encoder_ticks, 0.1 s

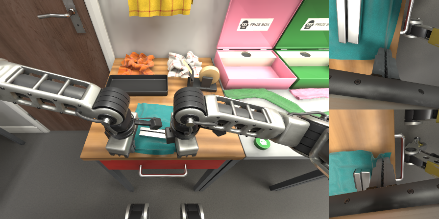R joints 49 24 -74 121 -124 105 169, 299 -46 816, 1 1 -100, -99 -14 -1, 2. L joints 86 35 -111 127 -108 73 -4, 302 105 814, 1 0 -100, -99 15 -1, 2. Torso joints 383. Base. Head 0 52. Camera 115 0 1249, 62 0 -79, 0 -100 0
2611,2326,1206,3425,640,3240,3966,2,3027,2452,780,3488,823,2881,1999,2,383,0,0,2048,2048,2640

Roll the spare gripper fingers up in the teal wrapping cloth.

2609,2324,1206,3418,643,3241,3966,0,3028,2452,783,3482,834,2880,1990,5,382,0,0,2048,2048,2640
